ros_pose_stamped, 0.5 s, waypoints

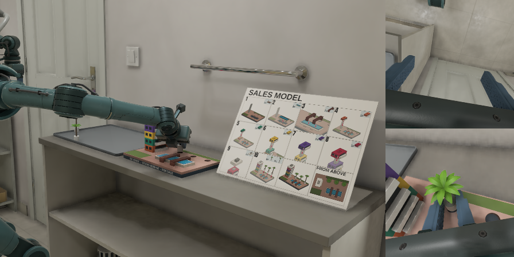R 554 -538 851, 72 37 -59, 46 -89 0, 19. L 324 262 985, 0 0 -100, 0 100 0, 110. Base. Camera -482 -1540 1216, 72 66 -21, 68 -74 2
right_pose: {position: {x: 0.5539, y: -0.5382, z: 0.8513}, orientation: {x: -0.867, y: -0.210, z: -0.439, w: 0.106}}
right_gripper: {position: 0.0194}
left_pose: {position: {x: 0.3238, y: 0.2619, z: 0.9853}, orientation: {x: 0.000, y: -1.000, z: 0.001, w: 0.000}}
left_gripper: {position: 0.1100}
base: {forward: 0.0000, left: 0.0000, turn_left: 0.000}

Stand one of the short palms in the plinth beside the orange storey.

right_pose: {position: {x: 0.5539, y: -0.5383, z: 0.8387}, orientation: {x: -0.867, y: -0.210, z: -0.439, w: 0.105}}
right_gripper: {position: 0.0095}
left_pose: {position: {x: 0.3237, y: 0.2618, z: 0.9851}, orientation: {x: 0.000, y: -1.000, z: 0.001, w: 0.000}}
base: {forward: 0.0000, left: -0.0002, turn_left: 0.000}
